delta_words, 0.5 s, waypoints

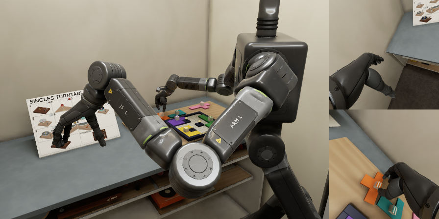R -44 612 1517, 0 100 0, -66 0 75, 19, tips 15 23 124, 15 70 126, 7 43 74, -10 40 66, -21 39 59. L -245 349 640, 0 100 0, 99 0 -17, 96, tips 15 12 123, 21 -106 124, 4 -106 125, -13 -107 122, -28 -104 102. Base. Camera 680, -1 38 93, 100 4 0

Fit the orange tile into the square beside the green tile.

R down 29 close 8t500505500i499494500m500500500r500500500l501500500 L right 0 tipaway 0 B500501500
